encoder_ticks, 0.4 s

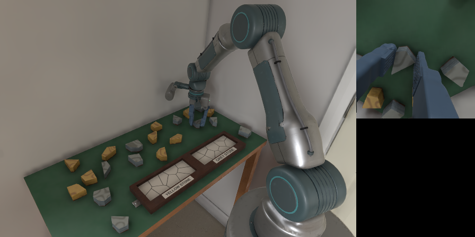R joints 37 39 96 1 44 35, 499 -345 23, 1 0 -100, 95 31 1, 34. Torso joints 74. Base. Camera 98 477 643, 42 -72 -55, -84 -53 5
2463,2489,3145,2054,2551,2448,34,74,0,0,2048

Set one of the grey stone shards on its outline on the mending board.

2464,2486,3145,2054,2555,2447,25,74,0,0,2048
